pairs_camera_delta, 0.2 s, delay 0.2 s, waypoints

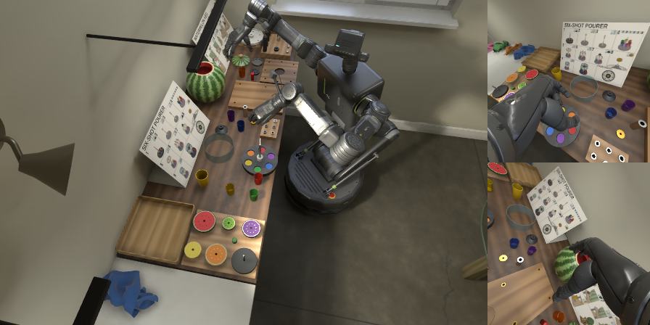R -17 -523 1542, 3 55 83, -89 40 -23, 96, tips 15 -12 123, 21 106 124, 4 106 125, -13 107 122, -28 104 102. L 57 -202 1412, -21 19 96, 82 -49 27, 29, tips 15 -16 125, 15 -77 125, 6 -43 74, -10 -40 66, -21 -39 58. Base. Camera 1314, -3 -55 -83

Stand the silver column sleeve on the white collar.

R: position x=+0 y=+1 z=+1 rotation rx=+0.0 ry=+0.0 rz=+0.0 | L: position x=-30 y=-99 z=+67 rotation rx=+1.7 ry=-0.7 rz=+2.2 thumb thumb_x=+0 thumb_y=+1 thumb_z=+0 middle middle_x=+0 middle_y=+0 middle_z=+0 ring ring_x=+0 ring_y=+0 ring_z=+0 little little_x=+0 little_y=+0 little_z=+2 | base forward=+0 left=+0 turn_left=+0.1
